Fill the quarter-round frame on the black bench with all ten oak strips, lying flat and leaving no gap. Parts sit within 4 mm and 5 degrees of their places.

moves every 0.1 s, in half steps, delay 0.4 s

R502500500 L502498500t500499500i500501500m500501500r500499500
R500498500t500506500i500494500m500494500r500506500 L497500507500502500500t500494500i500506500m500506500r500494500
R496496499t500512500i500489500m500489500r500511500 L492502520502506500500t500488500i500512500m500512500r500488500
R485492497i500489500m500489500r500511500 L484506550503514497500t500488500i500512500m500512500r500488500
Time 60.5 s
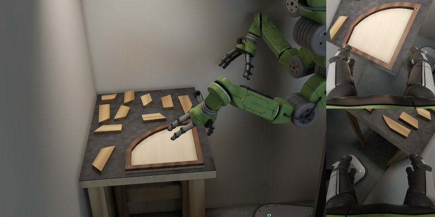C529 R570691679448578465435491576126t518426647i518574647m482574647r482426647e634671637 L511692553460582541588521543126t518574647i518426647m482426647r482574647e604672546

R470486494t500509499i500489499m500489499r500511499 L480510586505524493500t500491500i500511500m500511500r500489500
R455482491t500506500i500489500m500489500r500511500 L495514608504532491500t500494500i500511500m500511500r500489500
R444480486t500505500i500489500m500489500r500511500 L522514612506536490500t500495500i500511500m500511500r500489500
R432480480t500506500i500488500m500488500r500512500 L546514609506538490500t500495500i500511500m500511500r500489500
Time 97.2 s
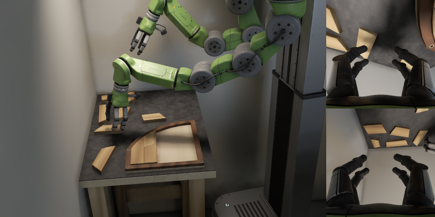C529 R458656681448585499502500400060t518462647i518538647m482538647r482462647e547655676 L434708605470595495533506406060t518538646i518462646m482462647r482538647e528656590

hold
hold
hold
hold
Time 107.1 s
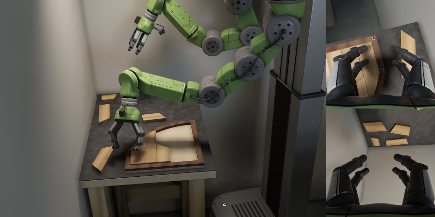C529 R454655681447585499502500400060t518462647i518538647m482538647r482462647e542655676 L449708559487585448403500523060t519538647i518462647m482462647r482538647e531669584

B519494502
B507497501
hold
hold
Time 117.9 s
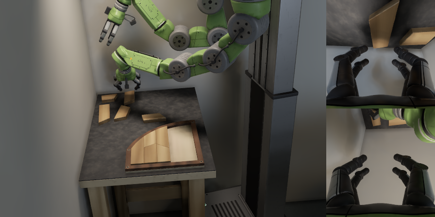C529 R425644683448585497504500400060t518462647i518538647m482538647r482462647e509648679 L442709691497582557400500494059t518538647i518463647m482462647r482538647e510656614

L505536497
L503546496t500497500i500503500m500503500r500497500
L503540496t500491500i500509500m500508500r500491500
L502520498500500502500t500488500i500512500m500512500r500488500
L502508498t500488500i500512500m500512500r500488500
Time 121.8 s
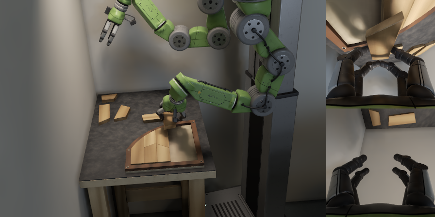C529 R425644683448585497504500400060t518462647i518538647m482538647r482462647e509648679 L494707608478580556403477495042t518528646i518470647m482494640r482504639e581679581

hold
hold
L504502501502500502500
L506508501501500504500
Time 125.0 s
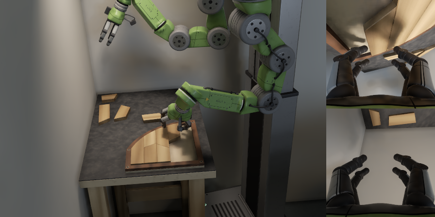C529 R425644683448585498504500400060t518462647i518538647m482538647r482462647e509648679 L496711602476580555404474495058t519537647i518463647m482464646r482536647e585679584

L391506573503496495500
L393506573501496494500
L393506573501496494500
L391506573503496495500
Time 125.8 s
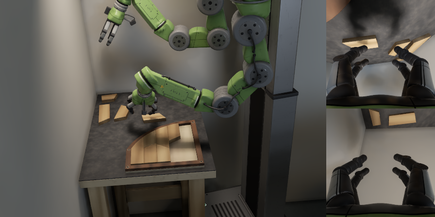C529 R424644683448585498504500400060t518462647i518538647m482538647r482462647e509647679 L459706627483581556402484492060t519538646i518462647m482462646r482538646e543679582

L405506562503494496500
L434504543500496498500
L465500521
L489500506
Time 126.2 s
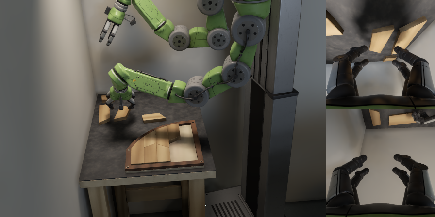C529 R424644683448585498504500400060t518462647i518538647m482538647r482462647e509648679 L435707644486581557401490491060t519538646i518462647m482462646r482538646e518669590

hold
hold
hold
hold
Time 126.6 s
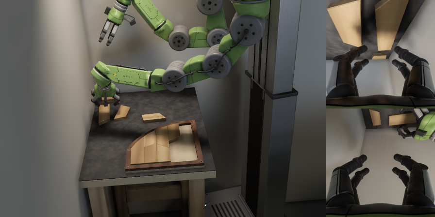C529 R424644683448585498504500400060t518462647i518538647m482538647r482462647e509648679 L420709654488581558401493489060t519538646i518462647m482462646r482538646e502656597

hold
hold
L503498496
hold
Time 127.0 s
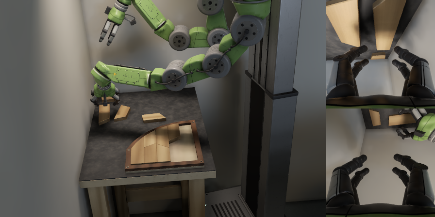C529 R425644683448585498504500400060t518462647i518538647m482538647r482462647e509647679 L420709654487581558401493488060t519538646i518462647m482462646r482538646e502656597

hold
hold
L495508497
L487520495
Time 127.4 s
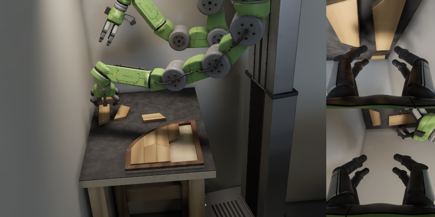C529 R424644683448585497504500400060t518462647i518538647m482538647r482462647e509647679 L419709654487581558401493488060t519538646i518462647m482462646r482538646e502656597

L489536496
L495546495500498500500t500497500i500503500m500503500r500497500
L499538496t500492500i500508500m500508500r500492500
L502520498t500488500i500512500m500512500r500488500
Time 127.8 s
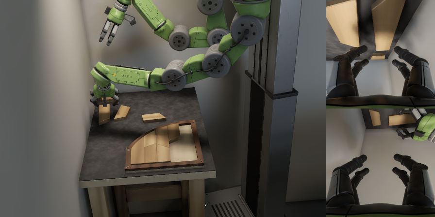C529 R425644683448585497504500400060t518462647i518538647m482538647r482462647e509647679 L419709654487581558401492488060t519538646i518462647m482462646r482538646e502655597

L504506499t500488500i500512500m500512500r500488500
L504500499t500497499i500504499m500504499r500496499
Lt500485495i500524492m500520493r500480493
Lt500472488i500542481m500535483r500465483
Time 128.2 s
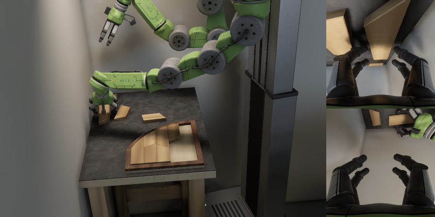C529 R424644683448585497504500400060t518462647i518538647m482538647r482462647e509648679 L416718653487581558401493488055t519535647i518464647m482464646r482536647e498653597

Lt500464484i500549474m500541477r500459477
Lt500465484i500548475m500526485r500473485
Lt500467487i500546479m500516493r500484493
Lt500473491i500538486m500508498r500492498
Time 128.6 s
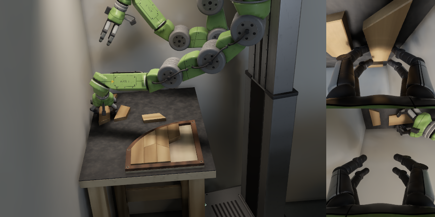C529 R425644683448585497504500400060t518462647i518538647m482538647r482462647e509648679 L417719653487581558401493488045t519530647i518469646m482476645r482524645e498653597

Lt500480495i500529492m500500502r500500502
hold
L502496498t500480495i500529491m500501500
L502486498
L504470499t500481494i500528491r500499499
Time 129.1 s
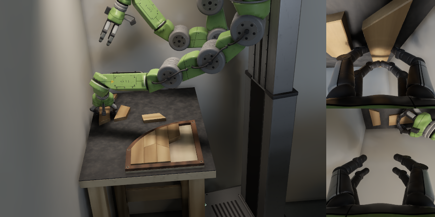C529 R424644683448585497504500400060t518462647i518538647m482538647r482462647e509647679 L417719653487581558401493488043t519529646i518470646m482494639r482506639e498653597

L509446494502494500500t500482495i500527492m500501500
L518434483500486498500i500526493m500499500r500501500
L536452465500468498500t500479494i500529491m500503499r500497499
L556476448503450496500t500476492i500534488m500508497r500492497
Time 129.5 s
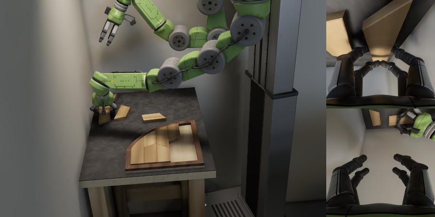C529 R424644683448585497504500400060t518462647i518538647m482538647r482462647e509648679 L417718653487581557401493487043t519529647i518470647m482493641r482507641e498653597

L571492435503436495500t500473490i500538485m500511494r500489494
L579494425503424495500t500471489i500541483m500513493r500487493
L584498422505418495500t500470488i500543481m500514492r500485492
L586500420505418495500r500486493
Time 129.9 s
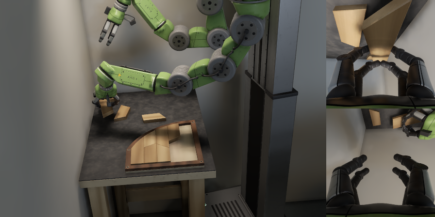C529 R424644683448585497504499400060t518462647i518538647m482538647r482462647e509647679 L422708648478581555405494470043t519529647i518469647m482493641r482507641e508661595

L584500420507418495500t500471489i500542482m500513493r500487493
L582500421507416497500t500472489i500541482m500512493r500488493
L580502421507416497500i500541483
L580502419507416497500
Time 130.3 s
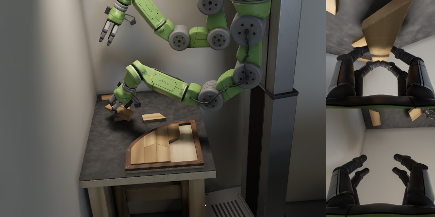C529 R425644683448585497504500400060t518462647i518538647m482538647r482462647e509647679 L438706631454581537436498423043t519528647i518469647m482495640r482505640e535676588

L580500419506416499500
L580500421506416501500
L580500421504416501500
L580500421504416501500
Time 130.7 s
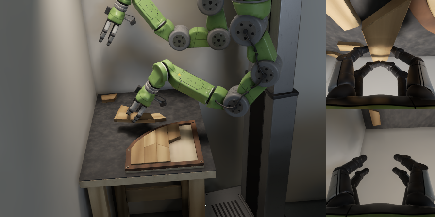C529 R425644683448585497504500400060t518462647i518538647m482538647r482462647e509647679 L455707613441581508493504400043t519528647i518469647m482495640r482505640e558679582

L578500420504416503500
L579502418503416505500
L579502418503416505500
L579500418501416504500
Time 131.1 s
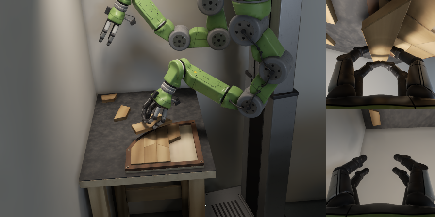C529 R425644683448585497504500400060t518462647i518538647m482538647r482462647e509647679 L473706595446581475552509415043t519528647i518469647m482495640r482505640e571678577

L571506425501422504500
L561514433499432504500
L544514454500452502500
L523510476500476500500
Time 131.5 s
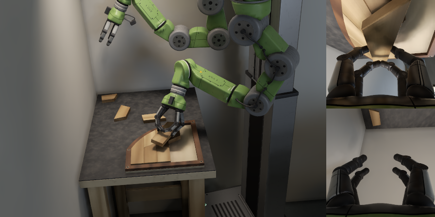C529 R425644683448585497504500400060t518462647i518538647m482538647r482462647e509648679 L490707577467580451591514461043t519528647i518469647m482495640r482505640e576675573

L510506492498490500500
hold
L502500500
hold
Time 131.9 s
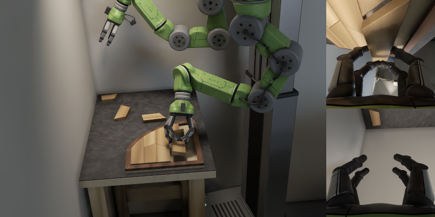C529 R425644683448585498504500400060t518462647i518538647m482538647r482462647e509648679 L501709565488580441599517502043t519528647i518469647m482495640r482505640e579671574

hold
L504502499501500504500
L506508499500502510500
L506514499500502510500
L504522499
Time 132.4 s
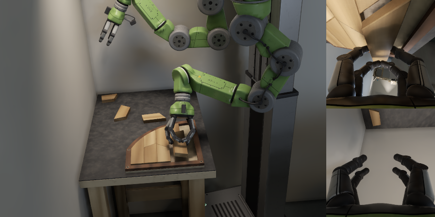C529 R425644683448585498504500400060t518462647i518538647m482538647r482462647e509648679 L502710565490580440599516505043t519528647i518469647m482495640r482505640e579671574

L502522498500500502500
L500516500
L498508500
L495502497
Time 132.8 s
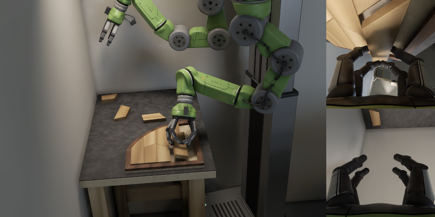C529 R425644683448585498504500400060t518462647i518538647m482538647r482462647e509648679 L503712564485579441597522504043t519528647i518469647m482495640r482505640e582672572

L491500496
L491498496t500474491i501538485m500511494r500489494
L493498496t500488497i500518496m500505498r500495498
Lt499500500i500499500m500500501r500500501
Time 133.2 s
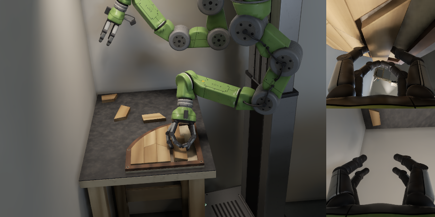C529 R424644683448585498504500400060t518462647i518538647m482538647r482462647e509648679 L502715564485579440597522504043t519528647i518469647m482495640r482505640e583673572

L495500497t500501500m500499500r500501500
L491500496i500497501m500499500r500501500
L488498498t500499499i500495500m500498499r500502499
L484498497t500500499i500491501m500497500r500503500
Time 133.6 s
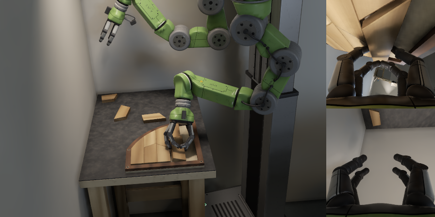C529 R425644683448585497504500400060t518462647i518538647m482538647r482462647e509648679 L500715564485579441597522504044t519530647i518470647m482494640r482506640e581673573

L484498497t500505499i500482501m500480504r500520504
L490500498t499505499i500482501m500476505r500524505
Lt499505500i500494500m500477505r500523505
Li500502500
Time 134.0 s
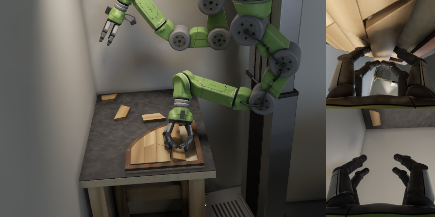C529 R425644683448585497504500400060t518462647i518538647m482538647r482462647e509648679 L499715563485579441597522504046t519536647i518474645m482492640r482508640e580674574

L502498500i500506500m500493501r500507501
Lt500499500i500506500m500496501
Lt500497500r500502500
L506498499t500495500i500502500r500502500
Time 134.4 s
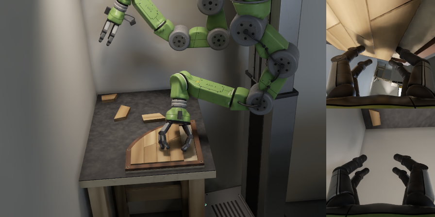C529 R424644683448585498504500400060t518462647i518538647m482538647r482462647e509648679 L496715563485579440597522504068t518541646i518457647m482469646r482531646e578674575

L510496500m500499500
L512488501
L508476500
L502458511500506500500
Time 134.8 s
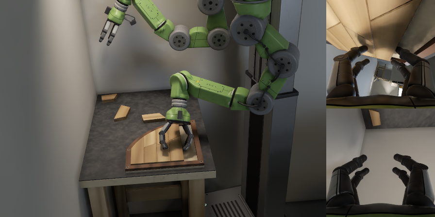C529 R425644683448585498504500400060t518462647i518538647m482538647r482462647e509648679 L496715563485579440597522504061t518540647i518463647m482464647r482535646e578674575

L492444527500516498500t500501500i500499500m500499500r500502501
L480458557501536494500
L467484589502556490500r500501500
L458502610500568490500i500499500m500499500
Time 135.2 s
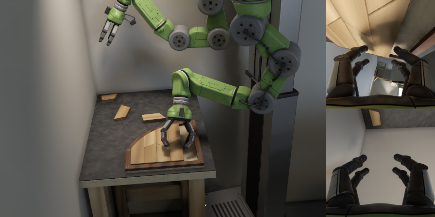C529 R425644683448585498504500400060t518462647i518538647m482538647r482462647e509648679 L498711563484579441597522504057t518537647i518463647m482463647r482536646e580673574

L457508618498574489500
L456508620498574489500
L454508619498574489500
L454510619496576489500
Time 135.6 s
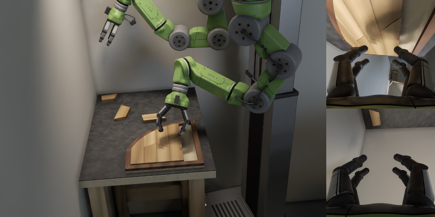C529 R425644683448585498504500400060t518462647i518538647m482538647r482462647e509648679 L492704578470580449595517473059t518538647i518463647m482463647r482538647e576672573

L452510619496576491500
Re500498500 L456508613493572492500e460516536
L457508607493568494500
L466506583495554495500
